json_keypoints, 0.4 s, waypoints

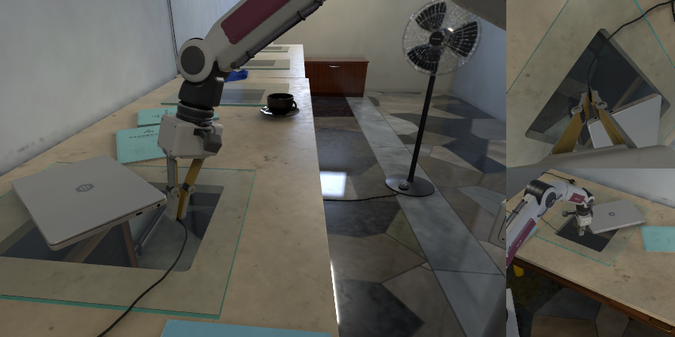R 510 -511 34, 29 -5 -96, 95 10 28, 7. Camera 716 6 379, -54 -72 -44, -79 61 -2
{"arm": {"points": [475.9, -504.9, 148.7, 497.3, -512.4, 30.1, 523.2, -509.7, 37.8]}}

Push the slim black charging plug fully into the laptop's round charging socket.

{"arm": {"points": [478.1, -534.5, 146.8, 503.0, -539.5, 29.1, 522.5, -537.6, 34.9]}}
